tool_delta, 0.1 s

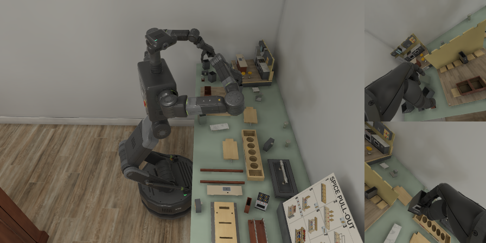R 283 999 1342, 6 100 0, 99 -6 14, 0, tips 15 39 124, 24 51 126, 6 54 125, -10 43 56, -22 42 51. L 153 1054 1725, 0 100 0, -99 0 -12, 48, tips 15 -3 124, 15 -90 125, 6 -44 74, -10 -40 66, -21 -39 59. Base. Camera 2124, -2 69 72, 100 3 0

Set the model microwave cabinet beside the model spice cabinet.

R569496509498500512500t503516494i498492497m500493496r500500500l501499501 L500500500t500500500i500500500m500500499l500500500 B500500500
